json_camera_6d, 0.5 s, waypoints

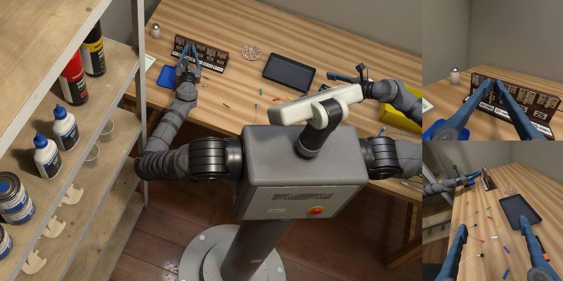R 424 -201 1720, -78 -13 62, 51 -70 50, 124. L -87 -374 1851, 3 -85 53, 99 9 8, 7. Camera 1495, 11 -50 -86
{"right": {"position": [0.424, -0.201, 1.720], "rotation": [-0.369, -0.701, -0.610, 0.509, -0.702, 0.498], "gripper": 0.124}, "left": {"position": [-0.087, -0.374, 1.851], "rotation": [0.116, -0.526, -0.843, 0.993, 0.085, 0.083], "gripper": 0.007}}

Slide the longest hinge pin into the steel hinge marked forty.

{"right": {"position": [0.424, -0.201, 1.720], "rotation": [-0.369, -0.701, -0.610, 0.509, -0.701, 0.498], "gripper": 0.124}, "left": {"position": [-0.086, -0.386, 1.856], "rotation": [0.116, -0.526, -0.843, 0.993, 0.085, 0.083], "gripper": 0.008}}
